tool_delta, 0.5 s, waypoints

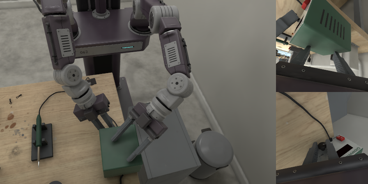R -40 715 322, 48 83 -29, 88 -44 19, 25. L 15 633 227, -59 63 -50, 64 0 -77, 70. Camera 750, 8 82 57, 100 -10 0

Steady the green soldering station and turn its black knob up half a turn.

R500496500469501515475 L505499505500502500500
